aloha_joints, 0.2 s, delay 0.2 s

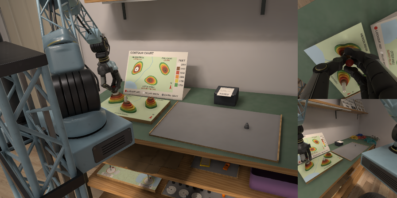R joints -69 45 -24 99 17 35 46, 536 531 116, 15 -2 -99, 98 -13 15, 8, tips 0 -13 176, 30 -1 175, 0 19 179, -30 0 174. Torso joints 566. Base. Camera -219 -661 661, 59 69 -42, 73 -68 -9
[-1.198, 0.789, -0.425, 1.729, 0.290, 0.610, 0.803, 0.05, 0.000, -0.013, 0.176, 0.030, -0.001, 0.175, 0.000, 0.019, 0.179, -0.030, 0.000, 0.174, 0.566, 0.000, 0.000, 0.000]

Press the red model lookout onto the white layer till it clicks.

[-1.194, 0.798, -0.420, 1.729, 0.293, 0.599, 0.801, 0.00, 0.000, -0.001, 0.170, 0.030, -0.001, 0.175, 0.000, -0.002, 0.171, -0.030, 0.000, 0.174, 0.566, 0.000, 0.000, 0.000]
